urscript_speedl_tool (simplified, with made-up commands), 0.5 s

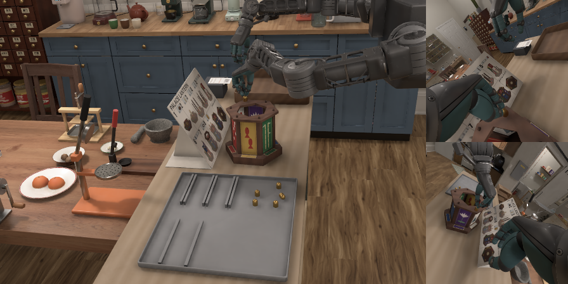R 77 692 1991, 0 100 0, -59 0 -81, 28, tips 15 26 124, 24 68 125, 6 69 125, -10 41 66. L 72 754 1769, -1 100 0, 73 0 -69, 0, tips 15 -39 124, 24 -51 126, 6 -51 126, -10 -40 66. Base. Camera 988, -4 48 88, 100 7 0

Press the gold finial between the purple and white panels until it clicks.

right: speedl(in_tool([0.000, 0.000, 0.000, 0.00, 0.00, 0.00]), a=5)
right: rq_move(183)
right: set_thumb([0.000, 0.000, 0.000])
right: set_index([0.000, 0.000, 0.000])
right: set_middle([0.000, 0.000, 0.000])
right: set_ring([0.000, 0.000, 0.000])
left: speedl(in_tool([0.001, 0.008, 0.037, 0.00, 0.00, 0.00]), a=5)
left: rq_move(255)
left: set_thumb([0.000, -0.012, -0.005])
left: set_index([-0.004, 0.010, -0.004])
left: set_middle([0.000, 0.009, -0.004])
left: set_ring([0.000, -0.001, -0.004])
set_base([0.000, 0.000, 0.000])
